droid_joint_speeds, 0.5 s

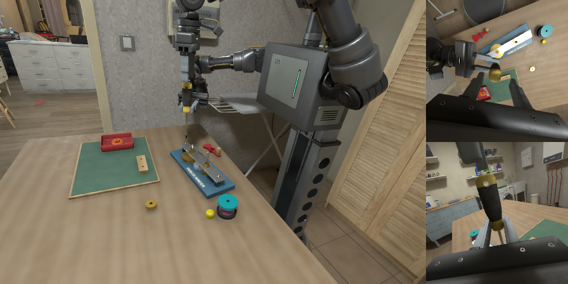R joints 79 37 -105 123 18 -22 -109, 519 23 217, 45 89 -5, 89 -45 0, 26. L joints 143 -4 -131 85 -49 57 -27, 520 31 329, 0 0 -100, 46 89 0, 56. Torso joints 706. Base. Camera 672 700 462, -32 -82 -47, -95 32 8

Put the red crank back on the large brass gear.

[0.04, 0.59, -0.09, 0.19, -0.03, 0.41, -0.02, 1.00, -0.10, 0.05, 0.14, 0.12, -0.09, -0.18, 0.40, 0.49, -0.001, 0.000, 0.000, 0.000]
